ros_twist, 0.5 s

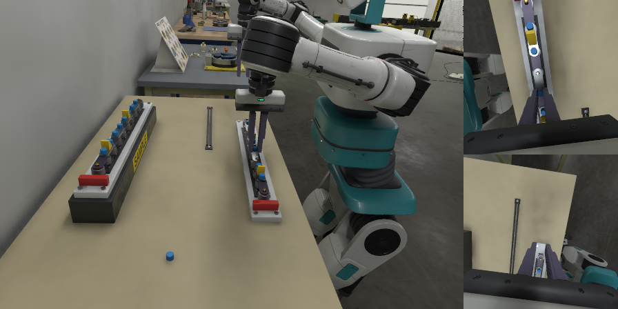R 364 -302 187, 0 0 -100, -100 -9 0, 22. L 318 53 60, 0 0 -100, 100 9 0, 14. Base. Camera 372 912 479, 1 -89 -46, -100 -4 5

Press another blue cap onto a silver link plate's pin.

right_twist: {linear: {x: 0.000, y: 0.000, z: 0.000}, angular: {x: 0.00, y: 0.00, z: 0.00}}
right_gripper: {position: 0.022}
left_twist: {linear: {x: 0.000, y: 0.000, z: 0.012}, angular: {x: 0.00, y: 0.00, z: 0.00}}
left_gripper: {position: 0.000}
cmd_vel: {linear: {x: 0.000, y: 0.000}, angular: {z: 0.000}}
